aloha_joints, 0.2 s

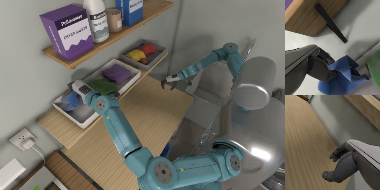R joints 117 59 -121 123 -129 39 -123, 509 -189 964, 14 7 -99, 87 46 15, 42, tips 15 18 124, 21 75 125, 4 76 125. L joints 133 51 -112 77 61 -32 48, 720 362 1269, 66 0 -75, -75 0 -66, 5, tips 11 -40 123, 21 -59 125, 4 -61 126. Torso joints 282. Base. Camera 229 590 1787, 36 -56 -75, -82 -57 3
[2.318, 0.895, -1.961, 1.344, 1.068, -0.550, 0.843, 0.06, 0.011, -0.040, 0.123, 0.021, -0.059, 0.125, 0.004, -0.061, 0.126, 2.045, 1.022, -2.104, 2.142, -2.246, 0.679, -2.142, 0.44, 0.015, 0.018, 0.124, 0.021, 0.075, 0.125, 0.004, 0.076, 0.125, 0.282, 0.000, 0.000, 0.000]

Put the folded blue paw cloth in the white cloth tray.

[2.343, 0.891, -1.980, 1.341, 1.210, -0.615, 0.735, 0.00, 0.018, -0.061, 0.114, 0.020, -0.045, 0.120, 0.005, -0.050, 0.121, 2.047, 1.023, -2.104, 2.144, -2.245, 0.681, -2.142, 0.44, 0.016, 0.018, 0.124, 0.021, 0.075, 0.125, 0.004, 0.076, 0.125, 0.281, 0.000, 0.000, 0.000]
